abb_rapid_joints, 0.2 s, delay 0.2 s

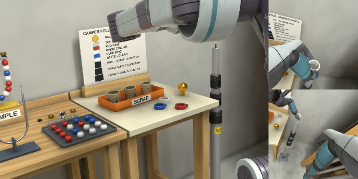R joints 6 106 10 134 70 -56 58, 540 -364 1166, 0 0 -100, 100 0 0, 119, tips 21 -14 152, 30 130 154, 6 130 155. L joints 92 19 -83 101 24 -82 138, 788 -161 1117, 43 -56 -71, -78 -62 1, 26, tips 22 -26 153, 22 -88 155, 9 -56 78. Torso joints 526. Camera -815 522 1367, 95 -15 -29, -18 -98 -7
T_ROB_R: MoveAbsJ [6.5,106.0,9.5,134.0,69.9,-55.6,58.1], vmax, fine, tool0;
T_ROB_R: g_MoveTo 119.0;
T_ROB_R: Set_thumb [21.3,-13.6,151.9];
T_ROB_R: Set_index [29.9,129.6,153.6];
T_ROB_R: Set_middle [5.7,130.3,154.5];
T_ROB_L: MoveAbsJ [92.3,18.9,-83.0,101.4,24.3,-81.7,137.5], vmax, fine, tool0;
T_ROB_L: g_MoveTo 25.6;
T_ROB_L: Set_thumb [21.8,-25.9,153.1];
T_ROB_L: Set_index [22.2,-87.6,154.8];
T_ROB_L: Set_middle [9.0,-56.2,78.3];
Set_torso [525.9];

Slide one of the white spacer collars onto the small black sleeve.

T_ROB_R: MoveAbsJ [6.7,105.7,9.3,133.9,69.9,-55.5,58.0], vmax, fine, tool0;
T_ROB_R: Set_thumb [21.2,-13.5,151.9];
T_ROB_R: Set_index [30.0,129.5,153.6];
T_ROB_L: MoveAbsJ [90.1,17.2,-84.8,98.6,21.1,-79.6,139.1], vmax, fine, tool0;
T_ROB_L: g_MoveTo 10.3;
T_ROB_L: Set_thumb [23.3,-42.0,150.0];
T_ROB_L: Set_index [24.3,-72.1,151.3];
T_ROB_L: Set_middle [9.1,-56.3,78.3];
